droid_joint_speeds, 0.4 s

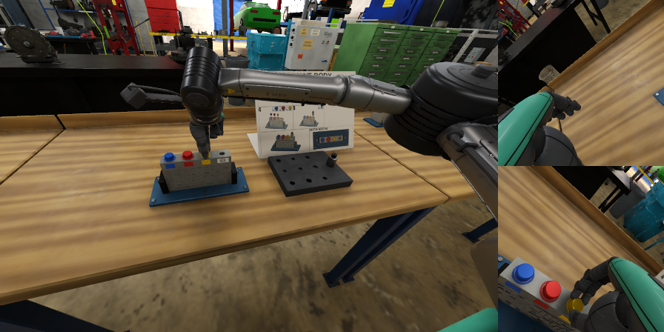R joints 117 29 -94 102 -113 81 -104, 561 -19 127, 1 -1 -100, 100 -2 1, 11, tips 15 33 124, 24 59 125, 6 60 124, -10 43 56, -22 42 51. L joints 116 70 -61 109 85 -99 36, 481 303 299, 0 0 -100, -100 0 0, 96, tips 15 12 123, 21 -106 124, 4 -106 125, -13 -107 122, -28 -104 102. Torso joints 180. Base. Head -15 28. Camera 178 -24 385, 74 -23 -63, -25 -97 5

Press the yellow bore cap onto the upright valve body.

[0.03, 0.00, 0.03, 0.00, 0.03, 0.03, -0.02, 1.00, 0.000, 0.000, 0.000, 0.000, 0.000, 0.000, 0.000, 0.000, 0.000, 0.000, 0.000, 0.000, 0.000, 0.000, 0.000, 0.00, 0.01, 0.00, 0.01, 0.00, 0.00, 0.00, 0.00, 0.000, 0.000, 0.000, 0.000, 0.000, 0.000, 0.000, 0.000, 0.000, 0.000, 0.000, 0.000, 0.000, 0.000, 0.000, 0.001, 0.000, 0.000, 0.000, 0.00, 0.00]
